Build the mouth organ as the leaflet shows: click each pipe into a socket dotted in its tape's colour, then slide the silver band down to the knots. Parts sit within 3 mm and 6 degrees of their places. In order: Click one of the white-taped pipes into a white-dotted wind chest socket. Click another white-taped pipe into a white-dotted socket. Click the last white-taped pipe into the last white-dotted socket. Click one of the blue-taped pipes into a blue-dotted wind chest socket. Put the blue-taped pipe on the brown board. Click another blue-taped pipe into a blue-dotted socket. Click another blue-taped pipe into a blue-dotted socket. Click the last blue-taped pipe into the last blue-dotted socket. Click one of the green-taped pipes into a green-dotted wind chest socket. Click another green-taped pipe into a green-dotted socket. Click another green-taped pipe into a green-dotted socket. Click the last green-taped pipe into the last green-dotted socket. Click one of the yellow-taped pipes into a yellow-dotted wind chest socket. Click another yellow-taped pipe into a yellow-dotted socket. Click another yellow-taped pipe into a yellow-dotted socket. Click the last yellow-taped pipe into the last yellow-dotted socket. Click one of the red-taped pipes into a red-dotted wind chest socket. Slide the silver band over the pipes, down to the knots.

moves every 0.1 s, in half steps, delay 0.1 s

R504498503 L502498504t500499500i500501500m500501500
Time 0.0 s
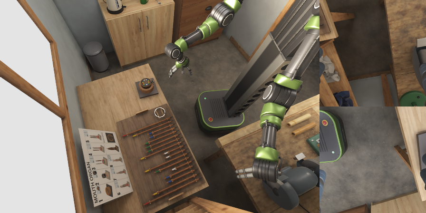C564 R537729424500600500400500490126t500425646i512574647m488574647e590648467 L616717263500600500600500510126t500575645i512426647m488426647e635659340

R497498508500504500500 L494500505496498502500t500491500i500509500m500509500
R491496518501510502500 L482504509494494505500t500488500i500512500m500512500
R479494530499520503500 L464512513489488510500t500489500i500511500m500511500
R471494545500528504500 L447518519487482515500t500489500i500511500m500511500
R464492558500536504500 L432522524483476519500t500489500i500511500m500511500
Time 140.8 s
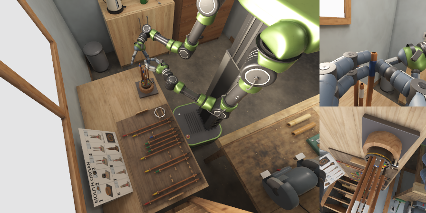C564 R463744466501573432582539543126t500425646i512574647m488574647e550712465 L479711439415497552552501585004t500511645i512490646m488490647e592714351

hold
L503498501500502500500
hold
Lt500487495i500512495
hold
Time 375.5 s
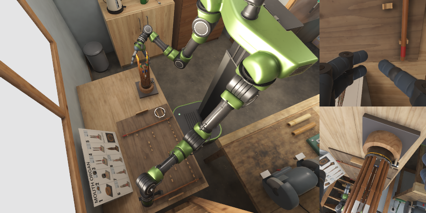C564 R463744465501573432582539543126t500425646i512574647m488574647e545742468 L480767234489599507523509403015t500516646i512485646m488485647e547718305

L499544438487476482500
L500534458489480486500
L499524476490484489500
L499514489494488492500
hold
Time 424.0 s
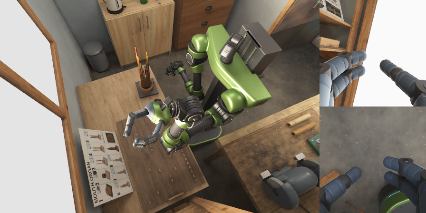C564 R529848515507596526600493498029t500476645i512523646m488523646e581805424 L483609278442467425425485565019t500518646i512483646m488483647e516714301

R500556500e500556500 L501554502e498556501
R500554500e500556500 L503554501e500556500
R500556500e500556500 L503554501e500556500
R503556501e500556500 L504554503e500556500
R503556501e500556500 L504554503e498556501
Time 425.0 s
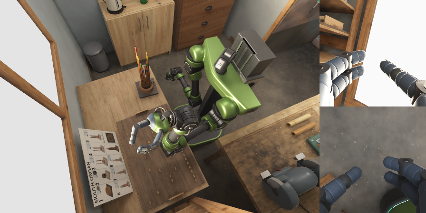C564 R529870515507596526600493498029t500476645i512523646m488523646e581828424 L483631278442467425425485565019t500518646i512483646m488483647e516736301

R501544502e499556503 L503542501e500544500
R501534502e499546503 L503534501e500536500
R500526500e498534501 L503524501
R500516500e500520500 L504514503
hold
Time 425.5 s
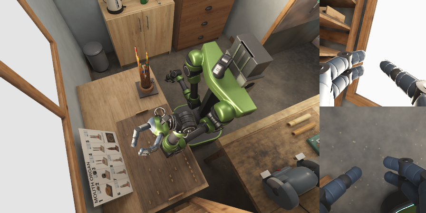C564 R529879515507596526600493498029t500476645i512523646m488523646e581839424 L483640278442467425425485565019t500518646i512483646m488483647e516745301

hold
hold
R495508503496496497500
R489514505493492495500
R479522508487484491500
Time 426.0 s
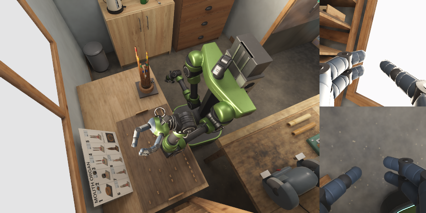C564 R528880515508597525600492500029t500476645i512523646m488523646e581840426 L483641278442467425425485565019t500518646i512483646m488483647e516746301

R472530507483480488500
R465536501481474485500
R459542493478470482500
R458544483477468480500
R458544474477466480500
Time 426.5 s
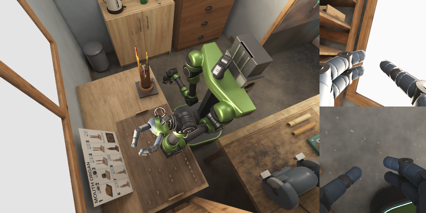C564 R522887515515598514597483519029t500476645i512523646m488523646e576843438 L483641278442467425425485565019t500518646i512483646m488483647e516746301

R459546462479466479500
R461546452479466479500
R466546439479466479500
R470546430480466481500
R477546420481466480500
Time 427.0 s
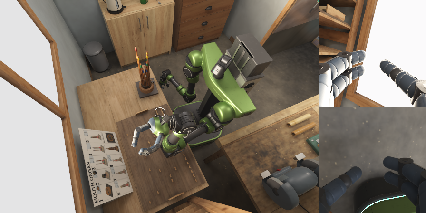C564 R514897504527596505586473544029t500476645i512523646m488523646e573845447 L483641278442467425425485565019t500518646i512483646m488483647e516746301

R482548413483464479500
R489546405483464479500
R498544399486464480500
R506542393487466482500
R513540389489466481500
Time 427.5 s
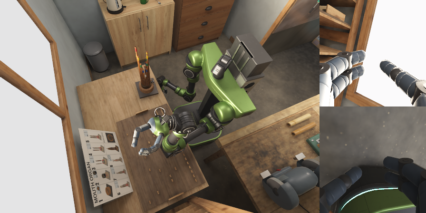C564 R512905487539592504569468565029t500476645i512523646m488523646e574845449 L483641278442467425425485565019t500518646i512483646m488483647e516746301

R518534387489466481500
R519530384489466483500
R514526382490466485500
R503522383490464485500
R483522388489464486500
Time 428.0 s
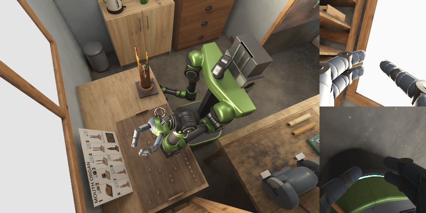C564 R515912462550586510544465583029t500476645i512523646m488523646e578845452 L483641278442467425425485565019t500518646i512483646m488483647e516746301

R465526397486464485500
R451532408483466484500
R442536417482466482500
R441538429482466482500
R443540434484466481500
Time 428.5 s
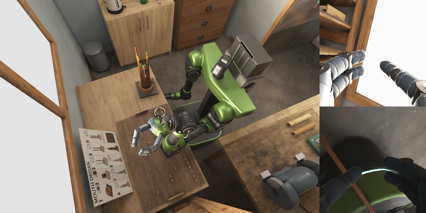C564 R506919443557580516517470594029t500476645i512523646m488523646e560845454 L483641278442467425425485565019t500518646i512483646m488483647e516746301

R453538440483466479500
R463536442483468479500
R475530448482470477500
R485524452483470479500
R495518458486474480500
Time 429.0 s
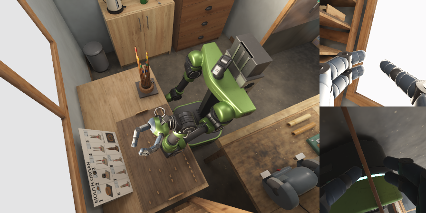C564 R499926432565573521491480598029t500476645i512523646m488523646e535840450 L483641278442467425425485565019t500518646i512483646m488483647e516746301

R502512463487478482500
R507508472490484485500
R506504481492488488500
R505500488495492494500
hold
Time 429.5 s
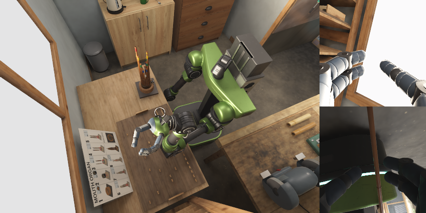C564 R499928427570567525478488597029t500476645i512523646m488523646e522834445 L483641278442467425425485565019t500518646i512483646m488483647e516746301

hold
hold
hold
R503506505t500505500i500496500m500496500
R506510508
R508516512499500503500t500505500m500496500
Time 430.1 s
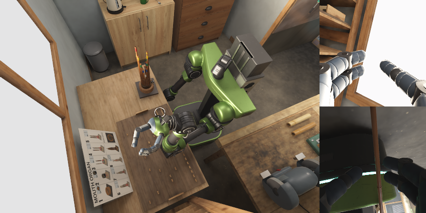C564 R500929427570567525477489597024t500480645i512520646m488520646e522834445 L483641278442467425425485565019t500518646i512483646m488483647e516746301

R509520514t500501500i500501500m500499500
R511522514t500507498i500495499m500495499
R510520515499498503500t500501500i500498500m500498500
R508516512t500506498i500496499m500496499
R506510508t500497501i500500501m500500501
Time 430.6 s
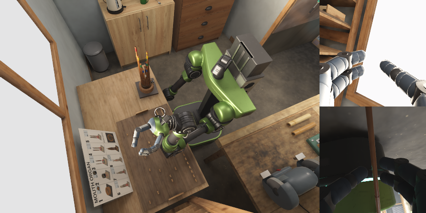C564 R501932429569568525477489597015t500484645i512517646m488517646e521833445 L483641278442467425425485565019t500518646i512483646m488483647e516746301

R503506505
R502502504
hold
hold
R507502501
R512508501500502500500
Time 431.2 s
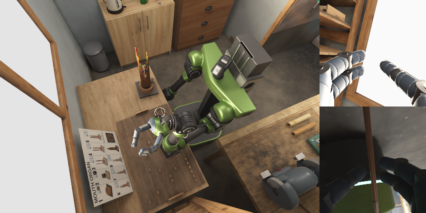C564 R502934430568569525476489596018t500482645i512517647m488517647e520833446 L483641278442467425425485565019t500518646i512483646m488483647e516746301

R517514503
R521516506501502497500
R519516506
R519516506
R513512505
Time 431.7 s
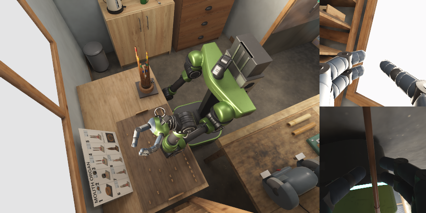C564 R505937431569568524477489597018t500482645i512517647m488517647e517831445 L483641278442467425425485565019t500518646i512483646m488483647e516746301

R511508504
R505504502
R505502502
hold
hold
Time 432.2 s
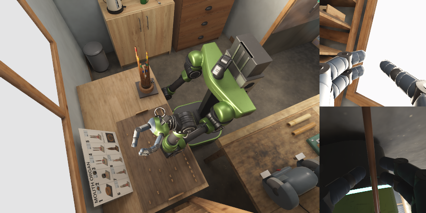C564 R507939431570568524477489597018t500482645i512517647m488517647e514829445 L483641278442467425425485565019t500518646i512483646m488483647e516746301

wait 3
Rt500504500i500496500m500495500
Rt500505500i500495500m500494500
Ri500495500m500494500
Rt500505500i500495500m500494500
Rt500505500i500495500m500494500
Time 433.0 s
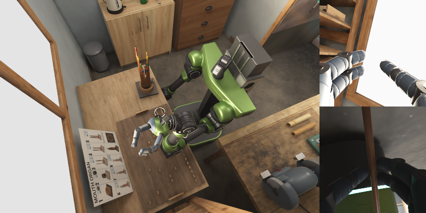C564 R507939431569568524477489597009t500486645i512513647m488511647e514829445 L483641278442467425425485565019t500518646i512483646m488483647e516746301

Rt500499500i500495500m500499499
Rt500503499i500498499m500496498
Rt500508496i500495497m500492496
Rt500514494i500492496m500489496
Rt500515493i500490495m500488495
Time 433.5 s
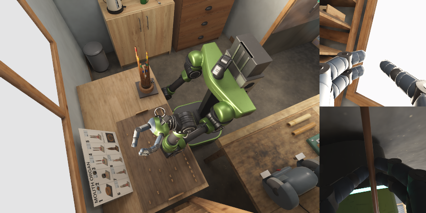C564 R507939431569568524477489597005t500488645i512510646m488509647e514829445 L483641278442467425425485565019t500518646i512483646m488483647e516746301

Ri500490496
Rt500513494
hold
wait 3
R496490497
R489478496
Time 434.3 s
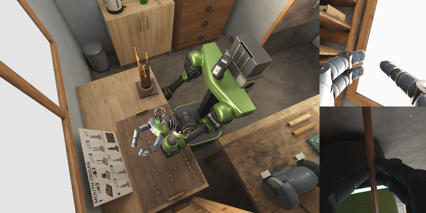C564 R507939431569568524477489597004t500489645i512510646m488509647e515830445 L483641278442467425425485565019t500518646i512483646m488483647e516746301

R478460491
R471446490
R472448493504504503500
R479460499508512503500
R487468504515522504500
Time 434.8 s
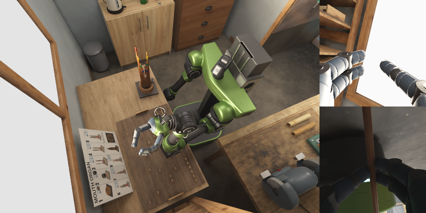C564 R502931430569568524478488597004t500489645i512510646m488509647e525836447 L483641278442467425425485565019t500518646i512483646m488483647e516746301

R488468508519530506500
R492462511521536507500
R497456512521538507500
R504450513521540507500
R511446514519542506500
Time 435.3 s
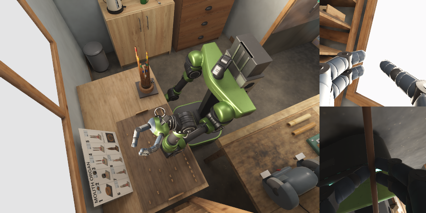C564 R500925431571568519498476597004t500489645i512510646m488509647e534840450 L483641278442467425425485565019t500518646i512483646m488483647e516746301

R521438516517542507500
R532432520514542506500
R545426525512540507500
R558424532509538509500
R572428543507530510500
